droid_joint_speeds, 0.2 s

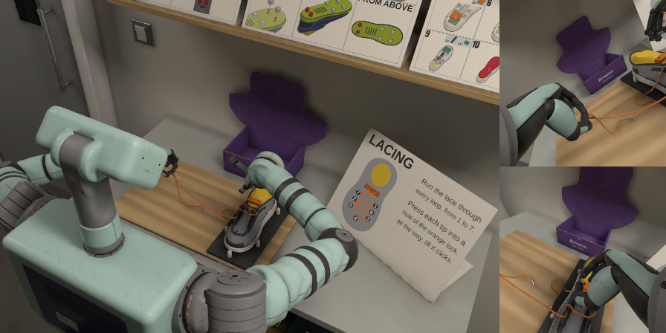R joints 66 31 -62 87 74 -69 99, 529 31 169, -18 50 -85, 98 1 -21, 3, tips 15 28 90, 15 51 92, 5 36 62. L joints 27 63 -31 118 58 -69 78, 485 248 168, 14 -24 -96, -99 -3 -14, 0, tips 15 -34 91, 16 -43 93, 5 -38 52. Torso joints 358. Base. Camera -366 -492 1150, 66 37 -65, 49 -87 0

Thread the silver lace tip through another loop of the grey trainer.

[0.00, 0.00, 0.00, 0.00, 0.00, 0.00, 0.00, 0.96, 0.000, 0.000, 0.000, 0.000, 0.000, 0.000, 0.000, 0.000, 0.000, 0.00, 0.00, 0.00, 0.00, 0.00, 0.00, 0.00, 1.00, 0.000, 0.000, 0.000, 0.000, 0.000, 0.000, 0.000, 0.000, 0.000, 0.000, 0.000, 0.000, 0.00]
